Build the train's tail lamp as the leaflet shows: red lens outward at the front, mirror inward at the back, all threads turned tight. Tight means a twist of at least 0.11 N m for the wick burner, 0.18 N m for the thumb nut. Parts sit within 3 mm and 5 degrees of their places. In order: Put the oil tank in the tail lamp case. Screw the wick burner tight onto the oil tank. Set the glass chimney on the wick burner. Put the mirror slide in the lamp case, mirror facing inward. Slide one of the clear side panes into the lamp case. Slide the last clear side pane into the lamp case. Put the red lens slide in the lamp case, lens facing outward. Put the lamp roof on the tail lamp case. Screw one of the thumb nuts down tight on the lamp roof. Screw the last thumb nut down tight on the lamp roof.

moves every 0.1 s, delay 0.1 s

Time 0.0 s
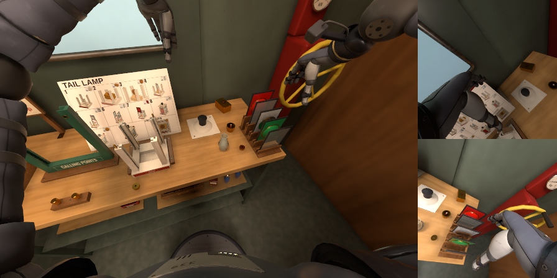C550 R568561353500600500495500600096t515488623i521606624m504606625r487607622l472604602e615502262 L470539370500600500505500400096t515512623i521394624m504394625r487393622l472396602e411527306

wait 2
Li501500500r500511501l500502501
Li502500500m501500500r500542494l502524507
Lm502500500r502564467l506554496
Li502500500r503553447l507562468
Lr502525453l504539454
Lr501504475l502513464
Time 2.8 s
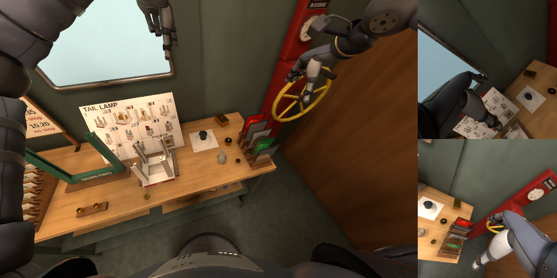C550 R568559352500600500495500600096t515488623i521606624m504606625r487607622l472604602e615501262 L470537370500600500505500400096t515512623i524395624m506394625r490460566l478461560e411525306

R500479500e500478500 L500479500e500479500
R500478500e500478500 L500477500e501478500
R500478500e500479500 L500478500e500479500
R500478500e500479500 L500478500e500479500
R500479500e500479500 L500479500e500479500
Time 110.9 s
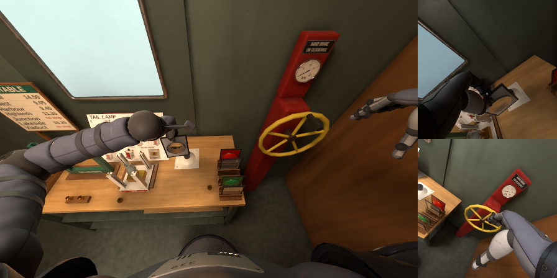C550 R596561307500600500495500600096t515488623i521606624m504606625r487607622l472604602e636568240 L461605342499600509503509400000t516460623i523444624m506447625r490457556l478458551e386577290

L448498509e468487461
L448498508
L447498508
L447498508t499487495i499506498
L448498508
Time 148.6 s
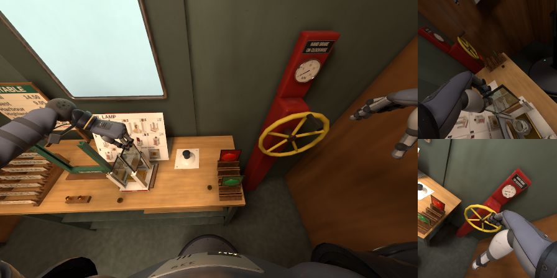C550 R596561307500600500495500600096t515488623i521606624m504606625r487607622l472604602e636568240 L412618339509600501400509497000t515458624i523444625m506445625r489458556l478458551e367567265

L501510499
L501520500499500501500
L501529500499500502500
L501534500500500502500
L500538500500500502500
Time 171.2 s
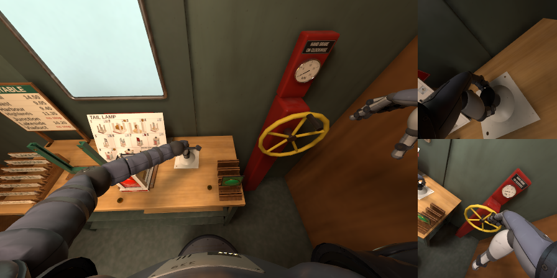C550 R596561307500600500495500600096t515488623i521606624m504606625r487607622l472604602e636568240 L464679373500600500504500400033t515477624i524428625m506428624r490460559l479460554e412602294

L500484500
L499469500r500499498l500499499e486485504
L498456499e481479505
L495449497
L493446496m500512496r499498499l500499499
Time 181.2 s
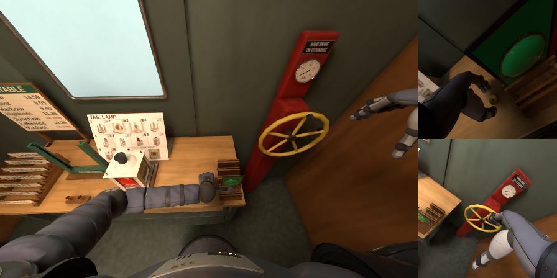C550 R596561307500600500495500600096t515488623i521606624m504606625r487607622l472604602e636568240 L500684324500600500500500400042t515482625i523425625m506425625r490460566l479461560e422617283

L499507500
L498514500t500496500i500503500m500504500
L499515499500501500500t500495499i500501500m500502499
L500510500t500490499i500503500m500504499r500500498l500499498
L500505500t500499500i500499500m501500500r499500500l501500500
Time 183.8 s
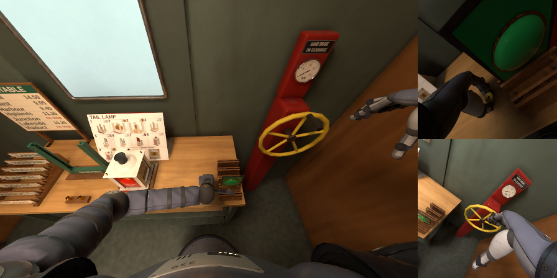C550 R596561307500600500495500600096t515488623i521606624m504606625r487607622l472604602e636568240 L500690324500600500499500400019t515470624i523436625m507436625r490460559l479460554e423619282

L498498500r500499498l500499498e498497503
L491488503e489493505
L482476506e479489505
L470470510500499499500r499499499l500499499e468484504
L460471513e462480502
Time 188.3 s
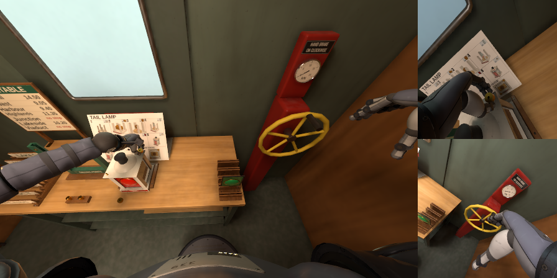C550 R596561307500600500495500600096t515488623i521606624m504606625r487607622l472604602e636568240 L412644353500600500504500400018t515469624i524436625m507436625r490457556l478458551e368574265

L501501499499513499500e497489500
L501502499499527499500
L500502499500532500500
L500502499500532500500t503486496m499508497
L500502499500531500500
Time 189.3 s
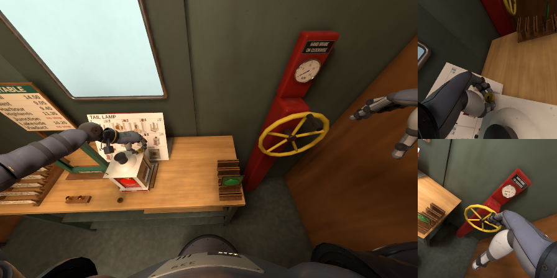C550 R596561307500600500495500600096t515488623i521606624m504606625r487607622l472604602e636568240 L412644354499600500421499439018t517469624i524436625m505437624r490457556l478458551e369571269

L501502499499550499500t500486496
L501502499500555500500t500490497i499505499m500505498
L501502498500557500500t500497500i500501500m500501500
L501502498499546500500t500501500i500499500m500499500
L500502499499506500500t500502500i500497500m500497500
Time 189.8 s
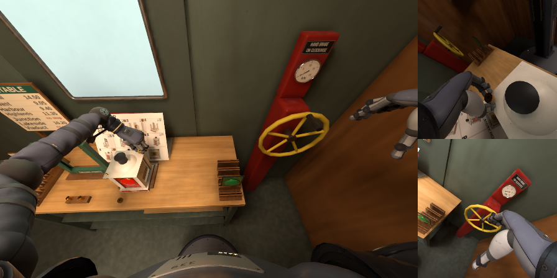C550 R596561307500600500495500600096t515488623i521606624m504606625r487607622l472604602e636568240 L412644354500600501404500528019t516471625i524436625m505437624r490457556l478458551e383579286

L500502499499466500500t500501499i500496500m500496500
L498501497500448500500i500498500m500498500e464498457
L498499497500445500500m500499500
L500498499500449500500t500501500r500501501l500500501
L501499501501454500500l500501501
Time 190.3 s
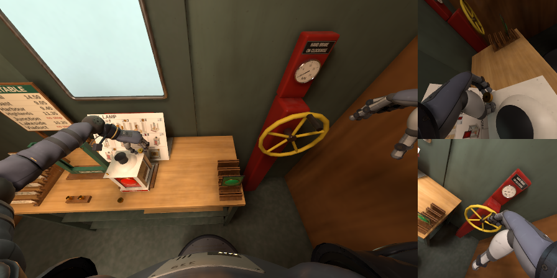C549 R596561307500600500495500600096t515488623i521606624m504606625r487607622l472604602e637568240 L412645353500600499407499463025t517473624i524433625m505433625r490457556l478458551e376579276

L501500501501458500500
L500500500501463499500
L500499500501467499500
L500499499500468500500t499496500i500503500m501502501r500502509l501502508
L501500500500467500500i500504500m501503501e500511492
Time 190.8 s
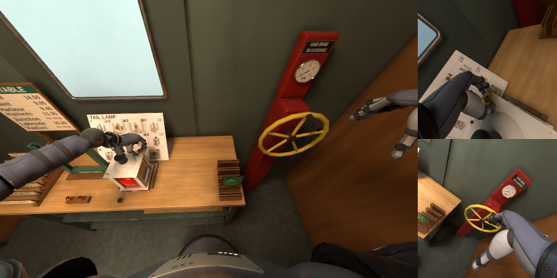C550 R596561307500600500495500600096t515488623i521606624m504606625r487607622l472604602e636568240 L412645353500600499453500412025t516474624i524433625m505434624r490458557l478459552e368574264

L501501500500465500500t499496500m501499500e504524492
L499500501500466500500t499499500i500499500m500501499e507528494
L498500500500489500500t500494498i500501499m500504498r500500499l500499499
L498500500500518500500t501489497i499504499m500507498r500500497l501500497
L499500500500533500500t501488496i499506498m500507498
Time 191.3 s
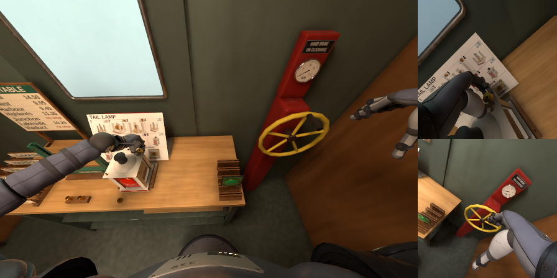C550 R596561307500600500495500600096t515488623i521606624m504606625r487607622l472604602e636568240 L412645353501600499490499401020t515469624i524435625m506434625r490460565l478461559e369582261

L499500500500535500500t500489497i499507499m500507498r500500497l501499497
L499500500500535500500t500489497r500500497l501499497
L500500501500535500500
L500500500500538500500i499506498r500500497l500500498
L500500500500542500500
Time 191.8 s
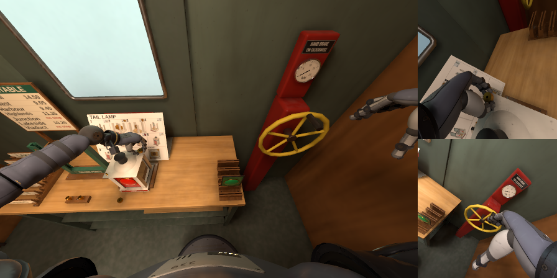C550 R596561307500600500495500600096t515488623i521606624m504606625r487607622l472604602e636568240 L412645353500600499432499427018t516469624i524436625m506435625r490460561l479460555e369579264

L500500500500546500500r500499497l500500498
L500500500500551500500
L501500500500555500500t500492498i499504499m500504499
L501500500500556500500t500497500i500501500m500501500r500500501l500500501
L501500500500546500500t500501500i500499500m500499500
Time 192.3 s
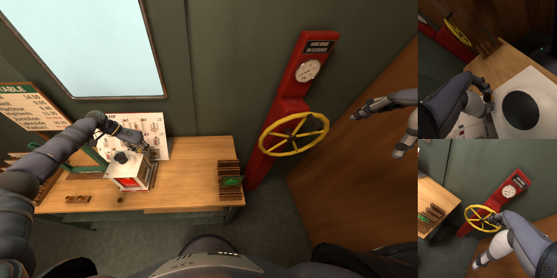C550 R596561307500600500495500600096t515488623i521606624m504606625r487607622l472604602e636568240 L412645353500600500400500510019t516470624i523437625m506435625r490459558l479460553e381584281

L501500499500506501500t500502500i500497500m500497500r500501501e503496506
L500500499500466501500
L498500497500447500500
L498499498500444500500
L499499499500448500500r500500501
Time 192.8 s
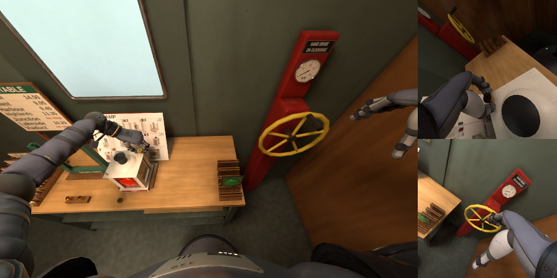C550 R596561307500600500495500600096t515488623i521606624m504606625r487607622l472604602e636568240 L412645353500600499402499482025t516473624i523434625m506432625r490460559l478460554e380584279

L501500501501452500500t500500499r500500502l500500502
L501500501501456500500t500501500m500501500e483487475
L501500500501461500500
L501499499501464500500t499501500r500500502l500500502e494499486
L501500499500463499500t499496500i500503500m500505500r500500505l501501504e501515487
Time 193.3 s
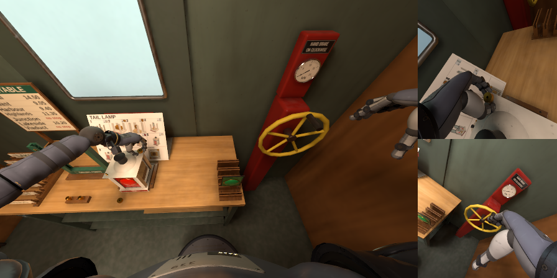C550 R596561307500600500495500600096t515488623i521606624m504606625r487607622l472604602e636568240 L412645353499600499446499416025t516473624i523433625m506433625r490460561l478460556e369579263

L500500500500461499500e507527489
L500500501501461500500i500504500m499500500e513534492
L499500500501483501500t500499500i500499500m500502499e509522494
L499500500500515500500t501494498i500501499m500504498r500500499l500500499
L498500500499534500500t501491497i499502499m500506498r500500497l500500497
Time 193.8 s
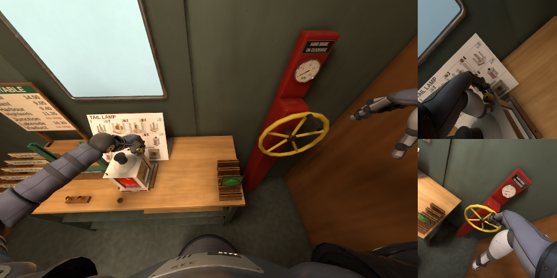C550 R596561307500600500495500600096t515488623i521606624m504606625r487607622l472604602e636568240 L412645353500600500490500401021t515471624i524435625m506434625r490460566l479461559e372591258

L498500500500538500500t501491497i499504499l501500497
L499500500500539500500t500491498i499505499m500506498r500500497
L500500500500540500500t499490498i500506499r500500497l501499497
L500500500500542500500t498490497m500506498
L501500500500545500500t498492498i499505499m500505499r500500497
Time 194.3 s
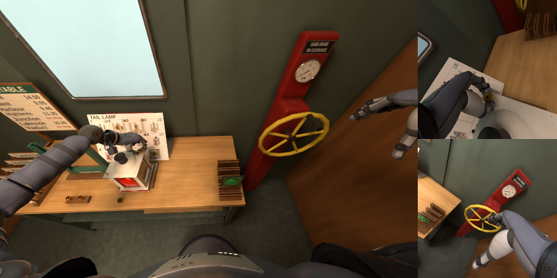C550 R596561307500600500495500600096t515488623i521606624m504606625r487607622l472604602e636568240 L412645353500600499427499431018t516469624i524436625m506435625r491460561l479461555e372587262

L501500500500550500500t499494498i499503499m500504499r499500497l500500498
L500500500500554500500
L501500500500556500500t500497499i500501499m500502499r500500499
L501500500500556500500t500499500i501500500m500500499r501500502l500500501
L501499499500528500500t500501500i501498500m500498500
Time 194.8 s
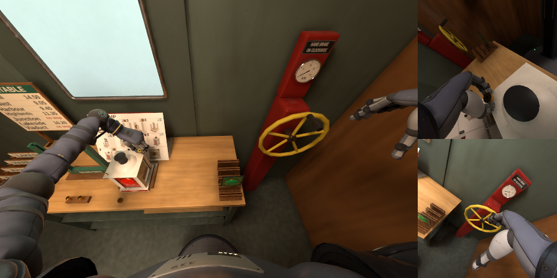C550 R596561307500600500495500600096t515488623i521606624m504606625r487607622l472604602e636568240 L412645353500600500402500520020t516471624i523436625m506436625r490460558l479460553e385589282

L501500499500483501500t500501500i500497500m500497500
L499501498500453501500i500498500e468508459
L498500497500444500500
L498499498500445500500
L500499500501449500500t500501500r499500502l500500502
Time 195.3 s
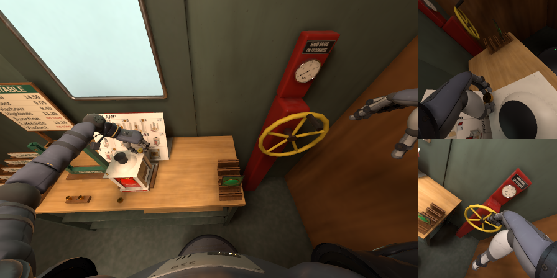C549 R596561307500600500495500600096t515488623i521606624m504606625r487607622l472604602e637568240 L412645353500600499404499472024t516472624i524433625m506432625r491460560l479460554e381590276

L501499501501452500500
L501500501501454500500
L501500500501457500500t499500500i500499500r500500503l500501503e495506479
L501499499501457499500t499496500i500503500m500504500r500500504l500501504e508526482
L501499500501454499500e521543485
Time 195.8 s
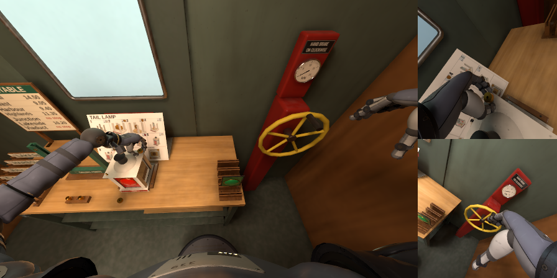C550 R596561307500600500495500600096t515488623i521606624m504606625r487607622l472604602e636568240 L412645353500600499457499410025t515473624i524433625m506432625r490460563l479461557e372589259

L499499500501464500500t500496500m500504500e525542491
L499500500500498500500t501500500m500501500
L500501500499530501500t502495499i499501500m500503499r500500499l500499499
L499501500500544501500t501489497i499503499m500505498r500500497l501500497e492484509
L498501500500546500500t501486496i499505499m500507497
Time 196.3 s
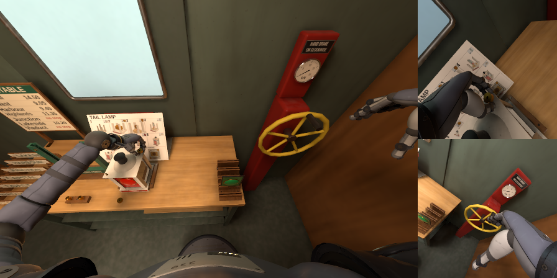C550 R596561307500600500495500600096t515488623i521606624m504606625r487607622l472604602e636568240 L412645353500600499465499406020t516470624i524436625m506435625r490460565l478461559e377600256

L499500500500546499500t499487496r500500497l501499497
L500500500500548500500i499507498r500500497l501499497
L501500500500551500500m500507498r500500497
L501500500499554500500r500500497l500500498
L501500500500556500500t499492498i499504499m500505498
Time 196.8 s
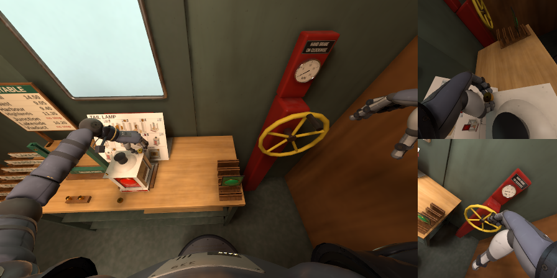C550 R596561307500600500495500600096t515488623i521606624m504606625r487607622l472604602e636568240 L412645353500600500405500469018t516469624i524436625m506435625r490460561l479460555e381596269

L501500500500557500500t500497499i500501500m500501499r500500501l500500501
L501500500500546501500t501500500i500498500m500499500
L501500499499506501500t501501500i500497500m500497500
L501500499499466501500t500501500i500497500
L499500498500447500500i500499500
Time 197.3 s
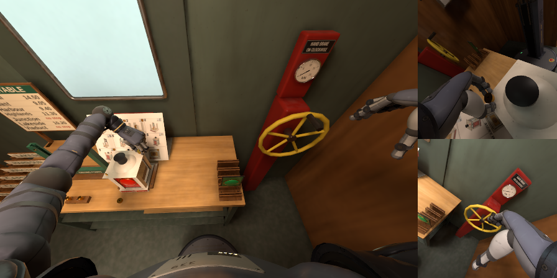C550 R596561307500600500495500600096t515488623i521606624m504606625r487607622l472604602e636568239 L412645353500600499403500523023t517473624i524434625m506434625r491460561l479460555e391592287

L498500498501444500500t500498499
L499500499501445500500
L501500500500447500500t500501500i500499500r500500502l500500501
L502499501500448500500e491511464
L502499500501449500500t499501501i500500501m500501501r499500505l500501504e509528470
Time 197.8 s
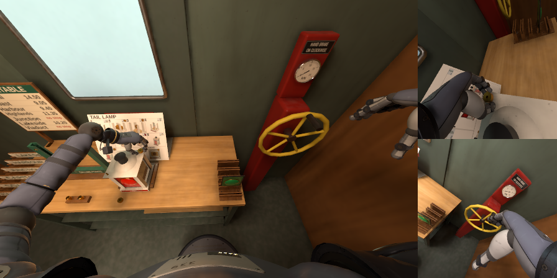C550 R596561307500600500495500600096t515488623i521606624m504606625r487607622l472604602e636568240 L412645353500600498428499431024t516472624i524433625m506432625r491460562l479460556e379598264

L500500500501449500500t499497500i500503500m500504500e520535477
L498500499501448500500t499496500i500504500m500505500
L499499500501459500500t500499500i500501500m500501500
L500499501500480501500t500496499i499502500m500502499r500499499
L500500500500495501500t501490498i499504499m500505498r500500497l501500498
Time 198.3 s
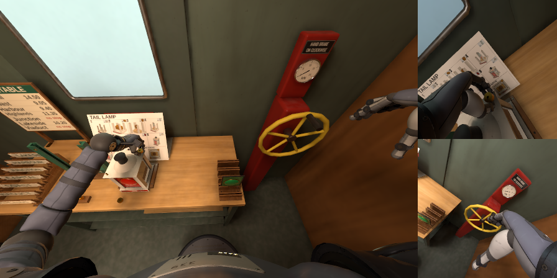C550 R596561307500600500495500600096t515488623i521606624m504606625r487607622l472604602e636568240 L412645353501600500503500400022t515471624i524434625m506434626r490460566l479461560e386611254

Lt502486496i499506498m500507497
L499500500500500500500r500500497l501500497
L499501500499511500500t502486496i499508498m500507497r500500497l501500497
L500501501499532500500t501487496r500500497
L501501501500546500500m500507498r500500497l500500498
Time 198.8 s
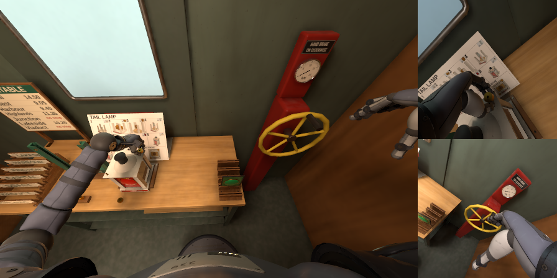C550 R596561307500600500495500600096t515488623i521606624m504606625r487607622l472604602e636568240 L412645353500600499491499400018t516469624i524435625m506436625r490460562l479461556e386611254

L501501501500551500500i499507498r500500497l500500498e481471516
L501501501500551500500e488472525
L500501501500552499500t500486496m500505498r500499497l500499498
L501501500500553499500
L502501500500555499500
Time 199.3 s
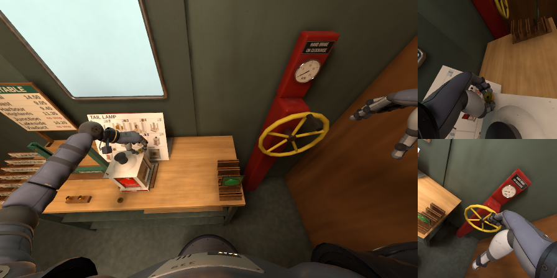C550 R596561307500600500495500600096t515488623i521606624m504606625r487607622l472604602e636568240 L412645354500600499414499448018t516469624i524436625m506437625r490460558l479460553e380598265

L502502500500557500500t499490497i499505499m500504499
L502501500499557500500t500496499i500501500m500501500
L502501500499549500500t500501500i500499500m500499500r500500501
L502501500499511500500t500502500i500498500m500498500
L501501499500469501500t500502500i500497500m500497500
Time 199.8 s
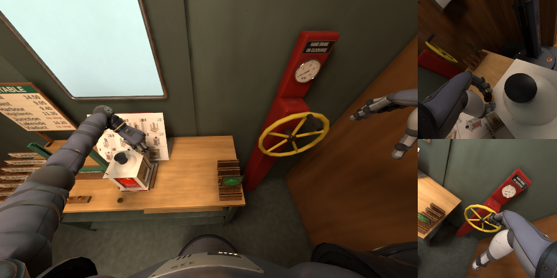C550 R596561307500600500495500600096t515488623i521606624m504606625r487607622l472604602e636568240 L412645354500600500407501536021t517472624i524435625m506436625r490460558l478460552e393592289

L499501497500448501500i500498500
L498500497500444500500i500499500e470513449
L500500499500445499500
L502500500501447499500r500500501l500500501
L503500501501448500500e493514462
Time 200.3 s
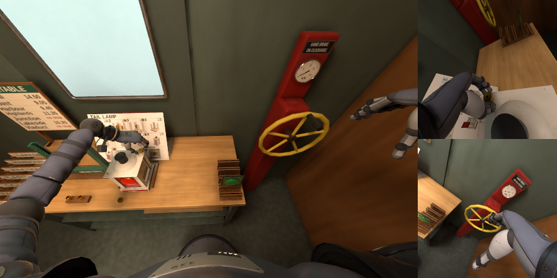C549 R596560307500600500495500600096t515488623i521606624m504606625r487607622l472604602e637568240 L412645354500600499415499447025t516473624i524433625m506433625r490460558l478460552e382597269

L503499500501448500500t499499500i500501500m500501500r500500505l500501505e513532469
L501499500501447500500t499500500i500505500m500504500r500500507l501501506e523538477
L498500499500447500500t499500500
L499499500500471500500t499500500i500502500m500502500
L500500501500513501500t500495499i499500499
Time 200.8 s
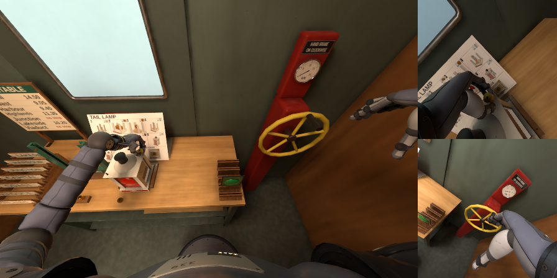C550 R596561307500600500495500600096t515488623i521606624m504606625r487607622l472604602e636568240 L413645354501600500492500400022t516473624i524436625m506435625r490460565l479461559e386610255

L499501500500542501500t500490498i499502499m500503498r500500498l500499498
L499500500501551500500t501485496i499505498m500506497r500500497e482473516
L499500500500553499500l501500497e488472526
L499500501500554500500i499506499m500506498r500500497l501500498
L500500502500556500500t499489497r500500497l501500498
